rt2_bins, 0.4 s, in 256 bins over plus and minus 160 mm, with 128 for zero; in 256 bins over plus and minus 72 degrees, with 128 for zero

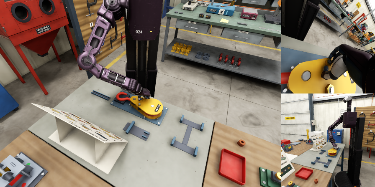R 248 1 60, 2 0 -100, -50 86 -1, 15, tips 14 20 91, 14 60 91, 5 36 62, -9 34 55, -18 33 50. Base. Camera 918 -58 787, -70 4 -71, 4 100 2

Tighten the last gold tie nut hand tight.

0 127 128 129 128 129 218 206 128 128 128 128 128 128 128 128 128 128 128 129 128 128 128 128 128 128
